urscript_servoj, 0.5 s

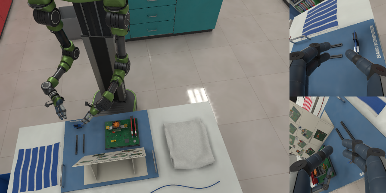R joints 13 -16 108 87 -62 70, 521 -147 945, 68 40 -61, -21 -70 -69, 16, tips 0 -17 145, 12 16 147, -12 16 147. L joints -11 1 96 41 -99 -1, 509 -17 898, 47 -67 -57, -85 -17 -50, 28, tips 0 23 146, 12 -22 146, -12 -22 147. Torso joints 687. Base. Camera 1184 506 2247, -55 -7 -83, -9 100 -3
servoj([0.2313, -0.2710, 1.8824, 1.5173, -1.0836, 1.2258]) # right
rq_move(222) # right
set_thumb([0.000, -0.017, 0.145]) # right
set_index([0.012, 0.016, 0.147]) # right
set_middle([-0.012, 0.016, 0.147]) # right
servoj([-0.1942, 0.0235, 1.6769, 0.7164, -1.7339, -0.0150]) # left
rq_move(198) # left
set_thumb([0.000, 0.023, 0.146]) # left
set_index([0.012, -0.022, 0.146]) # left
set_middle([-0.012, -0.022, 0.147]) # left
set_torso([0.687])
set_base([0.000, 0.000, 0.0000])

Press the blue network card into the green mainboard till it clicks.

servoj([0.2318, -0.2735, 1.8851, 1.5185, -1.0845, 1.2247]) # right
set_middle([-0.012, 0.016, 0.146]) # right
servoj([-0.3022, 0.2352, 1.2509, 0.9927, -1.7042, 0.2729]) # left
set_thumb([0.000, 0.024, 0.146]) # left
set_base([0.000, 0.000, -0.0003])
